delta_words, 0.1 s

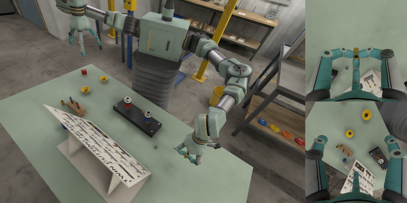R -310 375 732, 0 100 0, 96 0 -29, 142, tips 0 -82 147, 71 41 147, -71 41 147. L 242 612 282, 0 100 0, 41 0 -91, 11, tips 0 14 132, 11 -7 132, -11 -6 132. Base. Camera 685, 10 71 70, 99 -13 0

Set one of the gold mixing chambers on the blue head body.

R right 0 L left 38 up 20 away 41 tipaway 0 close 11t500495497i491505494m508504494 B500500500
